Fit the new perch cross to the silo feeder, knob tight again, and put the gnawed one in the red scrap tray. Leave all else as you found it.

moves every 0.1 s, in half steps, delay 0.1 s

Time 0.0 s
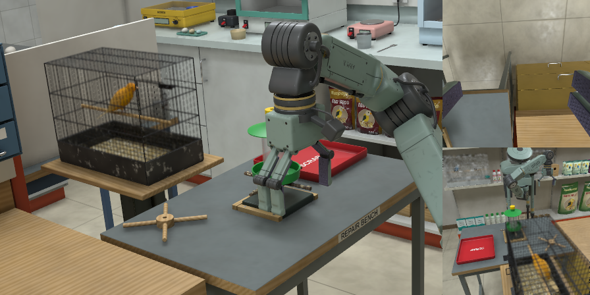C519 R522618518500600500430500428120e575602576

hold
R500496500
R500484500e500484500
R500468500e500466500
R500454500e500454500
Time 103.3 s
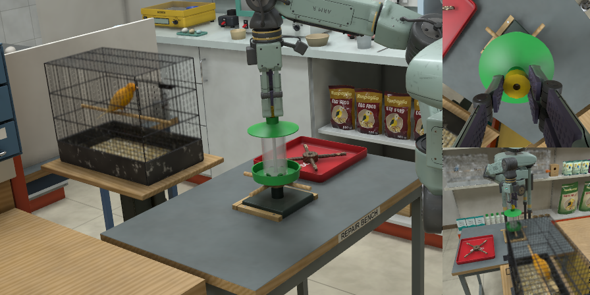C519 R518616642500600500502500400030e597582609

R500502500500500500510
R500502500500500500507
hold
hold
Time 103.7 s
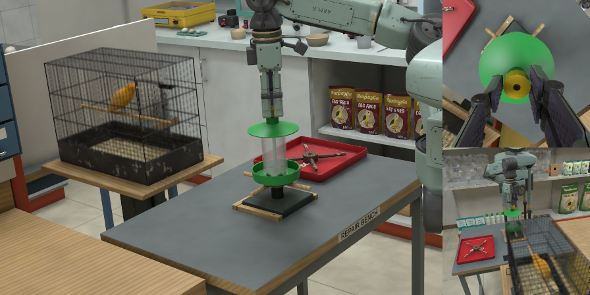C519 R518617642500600500501500400036e598582609

R500498500500490500500
R500500500500450500500
R500500500500406500500
R500500500500384500500
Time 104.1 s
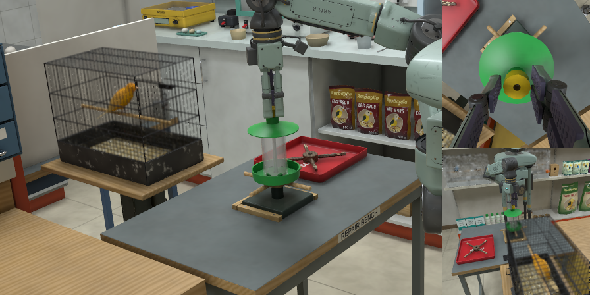C519 R518617642500600500516500401037e597583610

R500500500502382499500e495536522
R500500500500380500500
R500502500500382500500
R500502500500380500500
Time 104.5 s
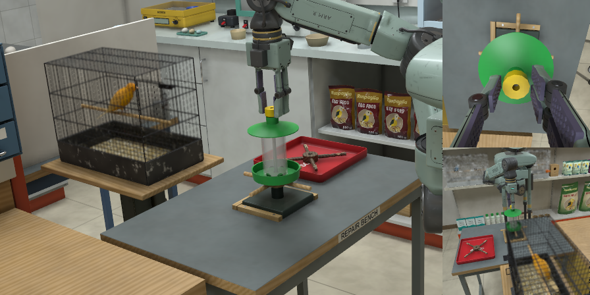C519 R518616642500600500586500448037e596590614

R500500500500382500500
R500500500500380500500e497510505
R500500500502382499500e500502500
R500498500502382499500
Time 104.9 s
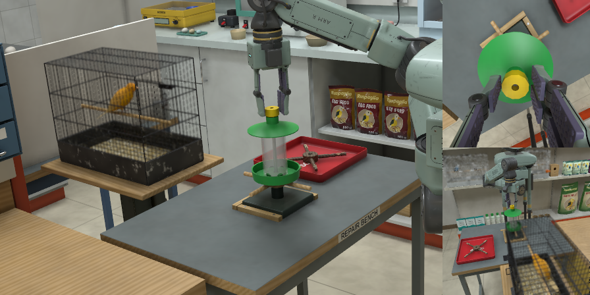C519 R518617643500600500594500534037e595594617

R499500498500382500500e500498500
R499502498500380500500
R500500500500380500500e502492496
R500500500500380500500
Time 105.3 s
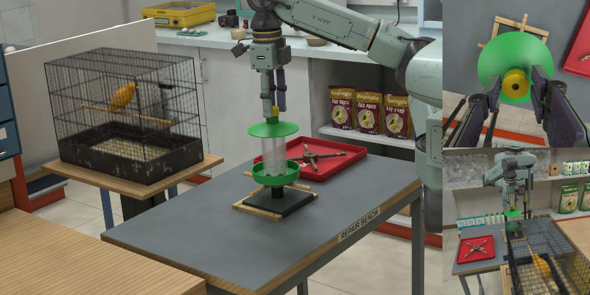C519 R518617642500600500533500594037e595595617

R500498500500380500500
R500500500500382500500e495512507
R500500500500380500500e498500501
R501500502500380500500e500498500
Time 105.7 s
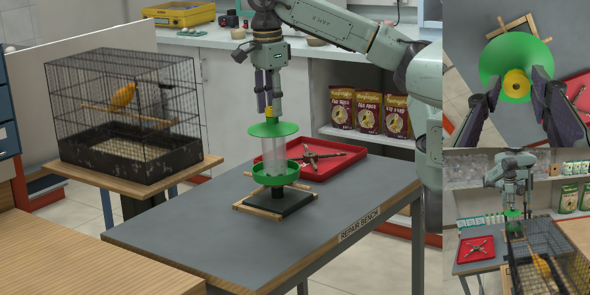C519 R518617642500600500449500586037e595596617

R501500502502380499500e499498498
R500502500502382499500e499498498
R500500500500382500500e500500500
R500498500500382500500e500500500
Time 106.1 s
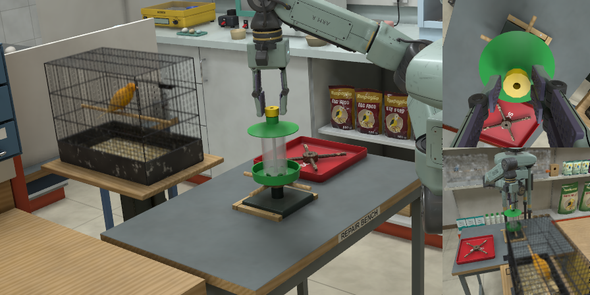C519 R518617642500600500401500514037e595596617

R500500500500380500500e500500500
R500500500502380499500e497498500
R500500500502390499486e500498500
R500500500500432500500
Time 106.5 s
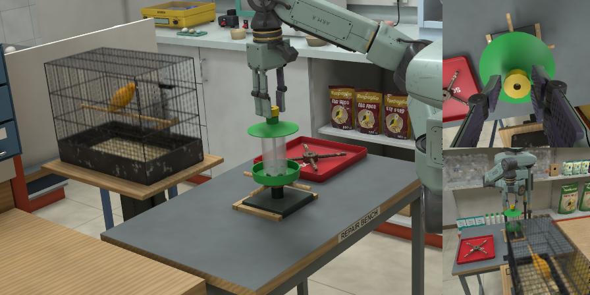C519 R518616642500600500427500431037e595596617

R500500500500472500500
hold
hold
hold
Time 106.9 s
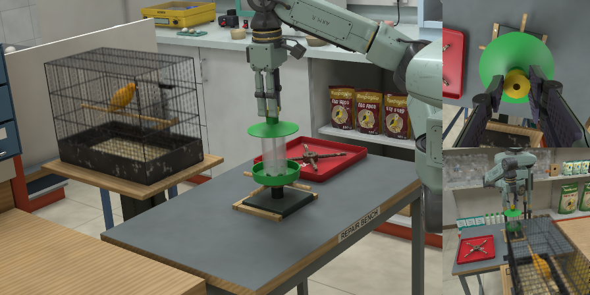C519 R518616642500600500452500412030e595596617

R500500500500510500500
R500500500500550500490
R500500500500594500500
R500500500500616500500
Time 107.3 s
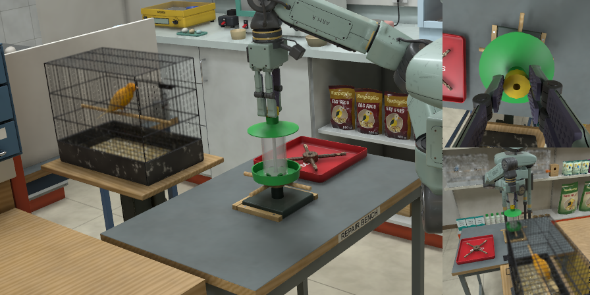C519 R518616642500600500439500421030e595595617

R500500500500620500500e509470482
R501500502500618500500
R501500502498618501500
R500502503500618500500
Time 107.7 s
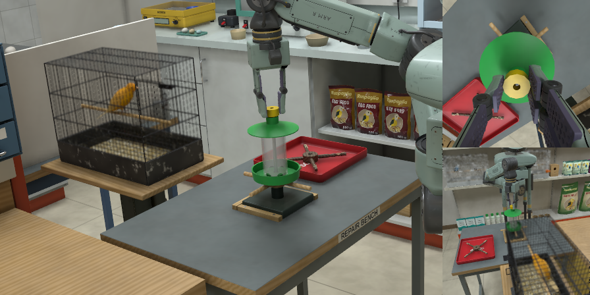C519 R518616642500600500400500496030e596590614

R500502503500620500500e504486492
R500502503500618500500
R501502502500618500500e503500500
R501502502500620500500
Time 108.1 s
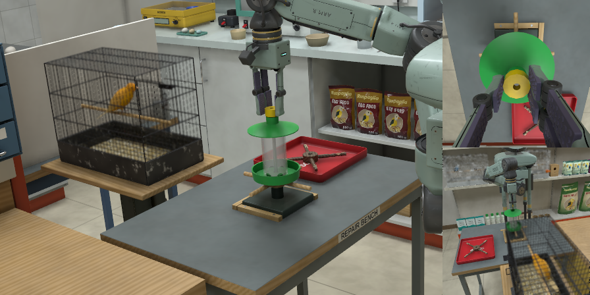C519 R518617642500600499433500575030e597585611

R501502502500622500500e503506503
R501502502500620500500
R501502502500618500500e501504502
R501502502500622500500e501504502
